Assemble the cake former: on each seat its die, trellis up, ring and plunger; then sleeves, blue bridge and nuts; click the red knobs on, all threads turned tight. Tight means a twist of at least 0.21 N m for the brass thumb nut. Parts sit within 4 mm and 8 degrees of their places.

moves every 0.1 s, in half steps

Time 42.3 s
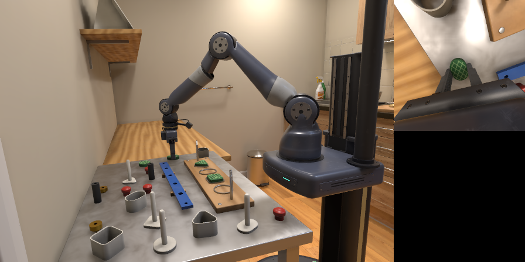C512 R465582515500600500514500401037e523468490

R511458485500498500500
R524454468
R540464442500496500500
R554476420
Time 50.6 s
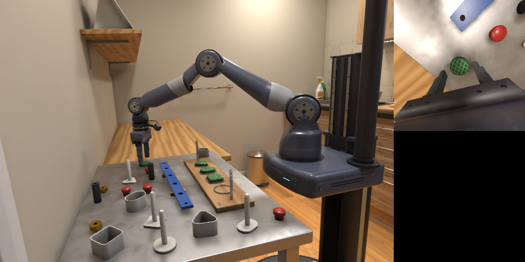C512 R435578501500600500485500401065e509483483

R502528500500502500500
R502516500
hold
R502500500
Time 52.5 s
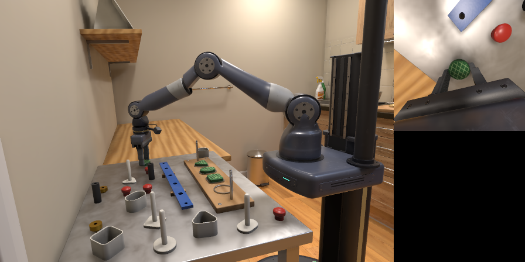C512 R435581501501600500484500401048e508485483

R515456486
R532454470500502500500
R554462447500504500500
R572480429500506500500
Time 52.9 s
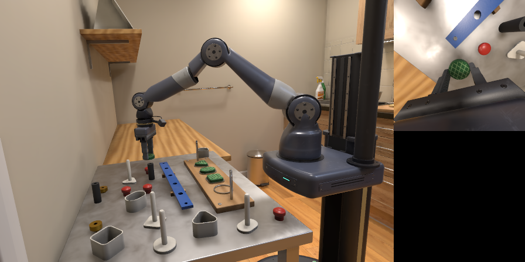C512 R441573494500600500483500402048e514475479

R582490416500506500500
R586494415500506500500
R587496413500506500500
R587496413500506498500
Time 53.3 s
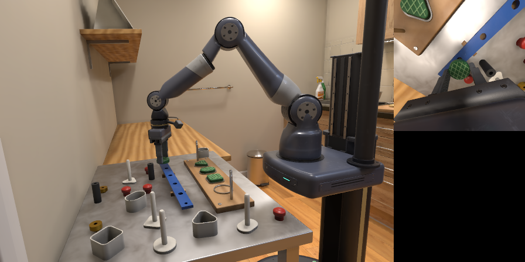C512 R461572473500600501477501403048e525461469

R587496413500508498500
R587496413498508500500
R586496415498506500500
R584496416500506498500
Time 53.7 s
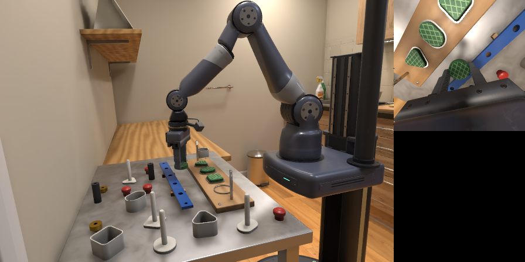C512 R480571454500600501472501404048e536452460

R585496414500506498500
R585496414500506498500
R587496413498508500500
R582498418498508500500
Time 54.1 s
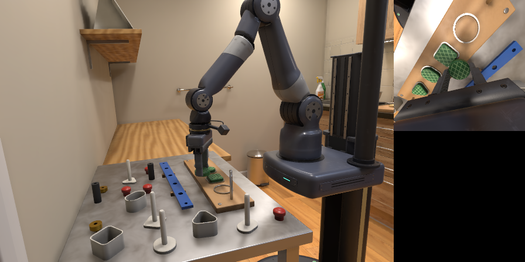C512 R499571434500600501467501406048e547447452

R577500423
R565504432500504498500
R547508453
R525510476498502498500
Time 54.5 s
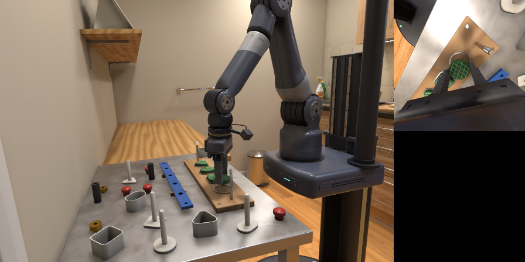C512 R511572422500600501464501407048e554445446

R508508492
hold
hold
R500498500
hold
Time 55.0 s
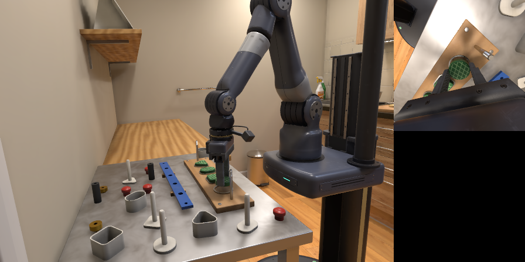C512 R511573421501600500464501407048e553446445

hold
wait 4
R499500504
hold
hold
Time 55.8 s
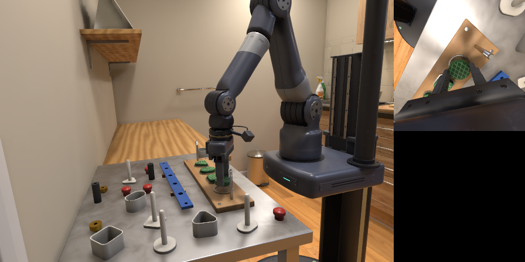C512 R511573421501600500464501407048e553446445

hold
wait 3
R500506500
R500514500
R500518500
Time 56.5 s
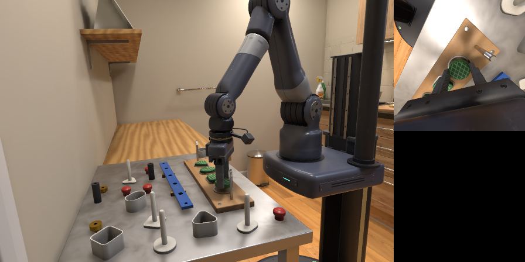C512 R511575421501600500464501407048e552446444

R500518502
R502514502
R500510502
hold
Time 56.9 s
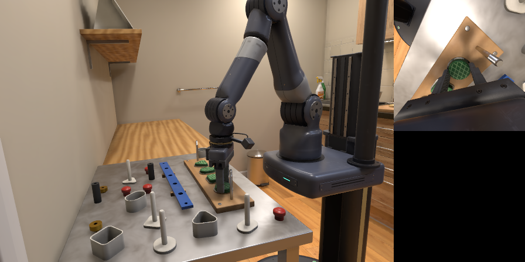C512 R511578421501600500464501407048e550448443

hold
hold
R502500502500500500511
hold
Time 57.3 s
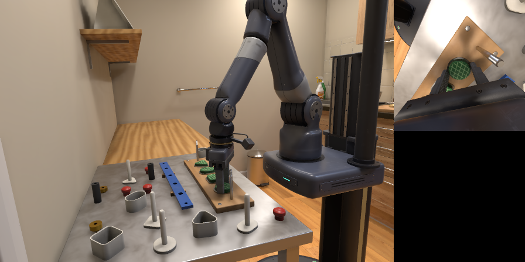C512 R511578421501600500464501407058e549448443

hold
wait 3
R500484500
R500468498
R495452489500496502500
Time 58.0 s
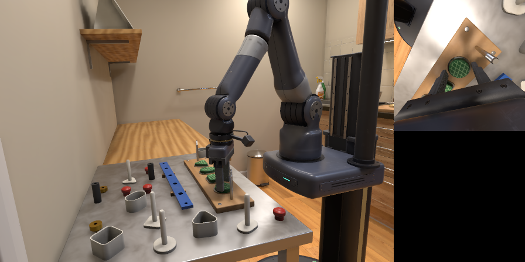C512 R511575421501600500464501407059e552447444

R490446472500490500500
R479462443500480500500
R469486415500472500509
R463502398500466500500
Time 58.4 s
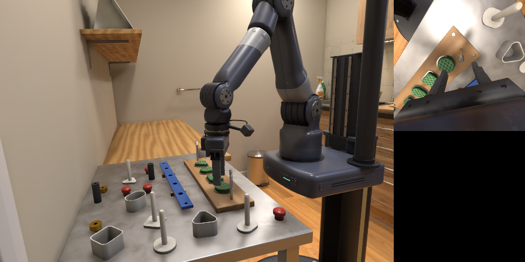C512 R506567409500600501477501403064e553447441

R459508388500464500500
R459510390498464500500
R463510400498466500500
R473508424498474500500
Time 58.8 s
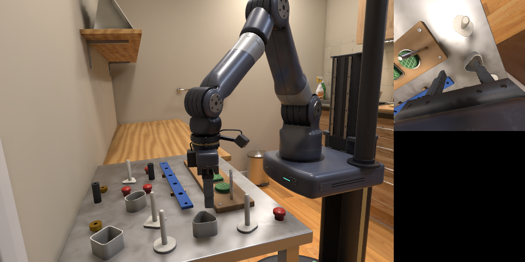C512 R497569385500600501504501400068e546456427

R483504452498484500500
R491500479
hold
R500498502500500500500
